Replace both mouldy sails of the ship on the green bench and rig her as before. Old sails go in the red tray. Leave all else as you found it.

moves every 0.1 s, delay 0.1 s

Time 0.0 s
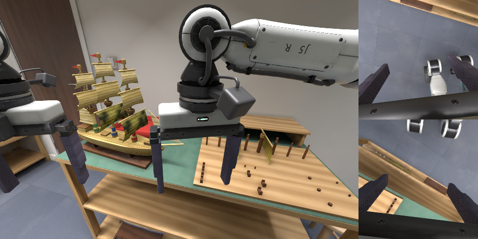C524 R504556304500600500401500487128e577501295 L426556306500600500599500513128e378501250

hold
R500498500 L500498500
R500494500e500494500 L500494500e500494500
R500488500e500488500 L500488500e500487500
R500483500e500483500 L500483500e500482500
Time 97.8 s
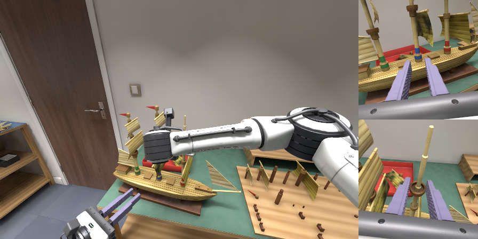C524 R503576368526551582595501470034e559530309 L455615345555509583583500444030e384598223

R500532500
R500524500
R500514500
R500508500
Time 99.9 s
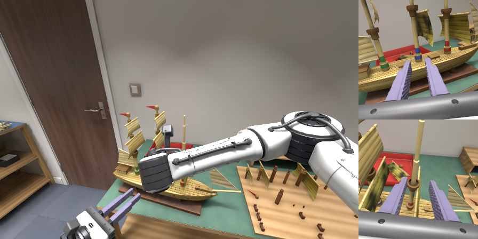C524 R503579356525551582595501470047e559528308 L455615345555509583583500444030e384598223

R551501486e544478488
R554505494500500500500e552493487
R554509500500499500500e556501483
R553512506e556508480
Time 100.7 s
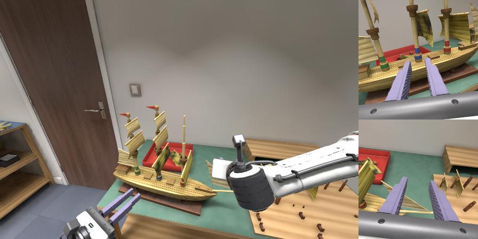C524 R549586354522551583597500475047e606525288 L455615345555509583583500444030e384598223

R543523521501499500500e536525470
R543524522501498500500e531531469
R543525522500498499500
R542525523
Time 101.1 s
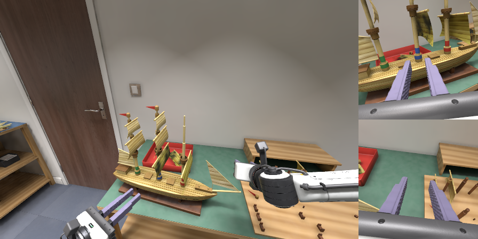C524 R569596363520550584597500477047e619536275 L455615345555509583583500444030e384598223

R541524524500499500500
R541525523
R541525523501499500500
R540525523
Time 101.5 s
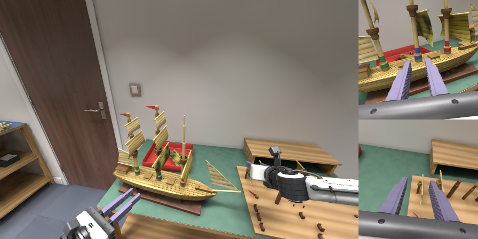C524 R585606372519551584598499479047e622539270 L455615345555509583583500444030e384598223

R539525523500499501500
R534521520
R526516515
R516510510500500500500
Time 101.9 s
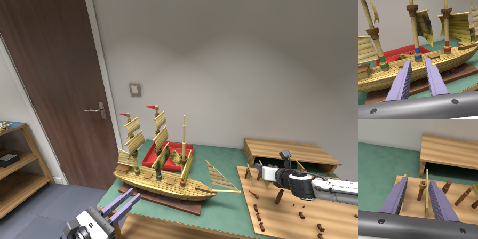C524 R602617382517550585598500480047e623542270 L455615345555509583583500444030e384597223

hold
hold
hold
hold
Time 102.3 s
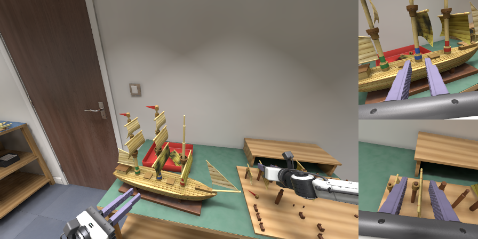C523 R607619384517550585598500480047e622543271 L455615345555509583583500444030e384598223

hold
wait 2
R499501501
hold
R500500500
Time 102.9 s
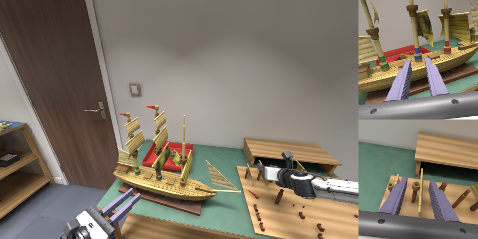C524 R606620384517550585598500480047e622543271 L455615345555509583583500444030e384598223

hold
R501500501
R501505505
R502510509
R502511510
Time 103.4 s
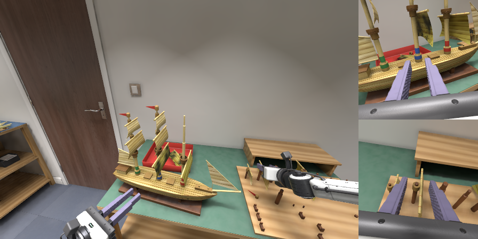C523 R607621386517550585598500480047e621544272 L455615345555509583583500444030e384598223

R501509509
R502507508
R501507506
R501504504
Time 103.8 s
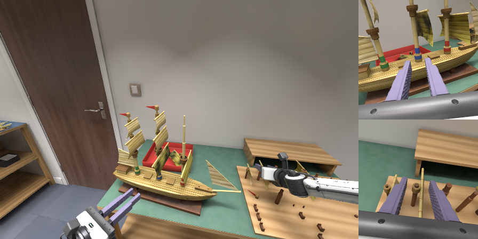C524 R608625390517550585598500480047e618546277 L455615345555509583583500444030e384598223

hold
hold
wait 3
R501500500
hold
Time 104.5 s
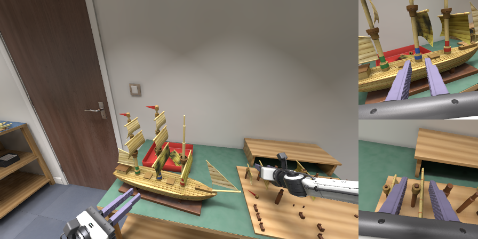C524 R608626390517550585598500480047e618546277 L455615345555509583583500444030e384598223

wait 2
R500500500500500500460
R500500500500500500460
R500500500500500500460
hold
R500500500500500500460
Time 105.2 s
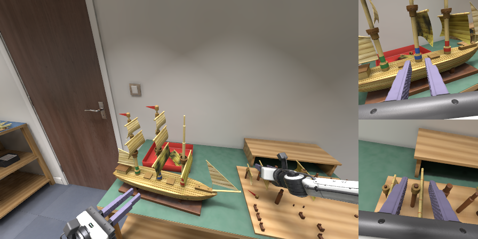C524 R608626391517550585598500480035e618546277 L455615345555509583583500444030e384598223

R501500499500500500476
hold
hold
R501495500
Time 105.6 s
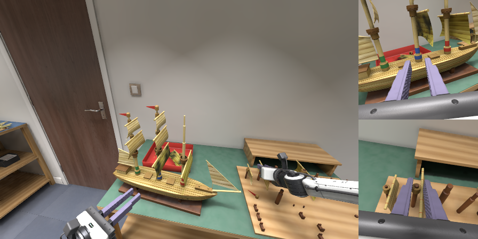C524 R608626390517550585598500481023e618546277 L455615345555509583583500444030e384598223

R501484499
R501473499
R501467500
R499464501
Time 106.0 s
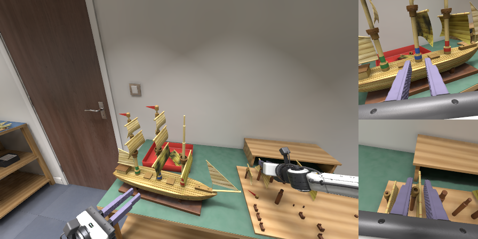C523 R608617390517550585598500480025e620543275 L455615345555509583583500444030e384598223

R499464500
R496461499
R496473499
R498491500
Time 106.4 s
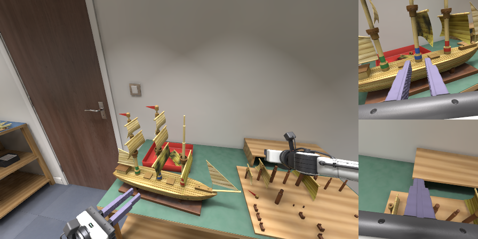C523 R607600390517550585598500480000e623536270 L455615346555509583583500444030e384598223

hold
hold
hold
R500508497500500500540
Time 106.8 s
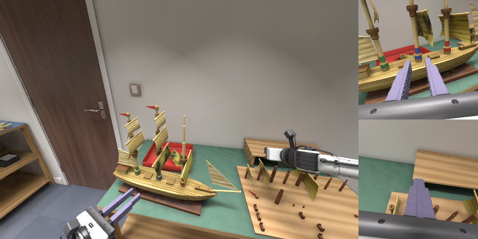C523 R607600390517550585598500480000e623536270 L455615345555509583583500444030e384598223

R500518494500499500540e503510497
R500527491500498500540e503513497
R499530489500498500540e502513497 Le500500500
R499526490500498500538e501510498
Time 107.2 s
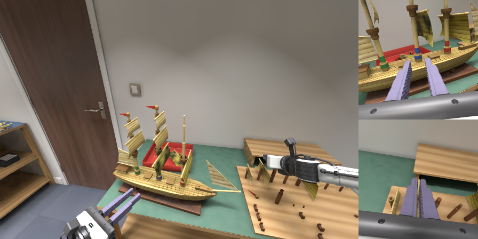C524 R607611386515550585598500483027e623541268 L455615345555509583583500444030e384597223

R500519493
R500511496
hold
hold
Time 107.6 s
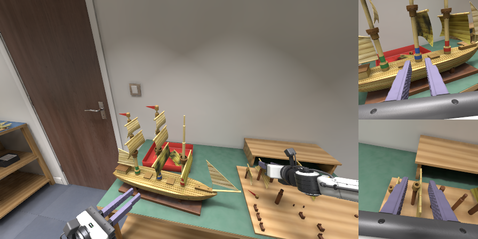C524 R607616384514550585599500483044e624543268 L455615345555509583583500444030e384597223

hold
R501503503501499504500
R503505506502497508500
R504506506503497509500
R503507505502498508500
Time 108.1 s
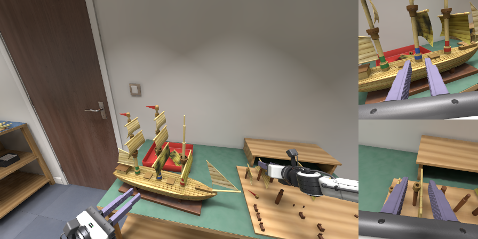C524 R607617386510550586599506486044e624544268 L455615345555509583583500444030e384597223

R501507506501498505500
R500507508
R500508508
R499507507
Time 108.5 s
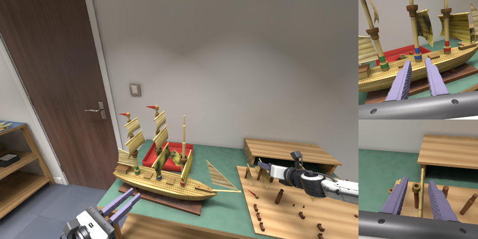C524 R608620389503548588598514489044e623547269 L455615345555509583583500444030e384597223

R500504504
R500501501
hold
hold
R500500500500500500460
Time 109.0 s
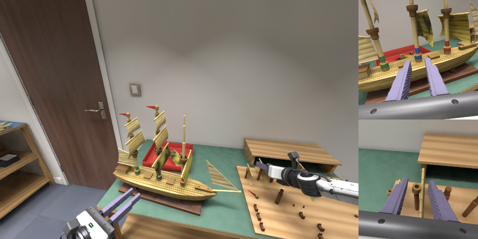C524 R608622390503548588598514489044e622548271 L455615345555509583583500444030e384597223

R500500500500500500460
R500500500500500500460
hold
R500500500500500500473
hold
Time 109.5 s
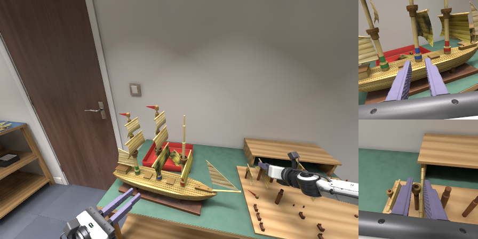C524 R608622390503548588598514489023e622548271 L455615345555509583583500444030e384597223

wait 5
R501491500
R502481500
R504475499
R505471499
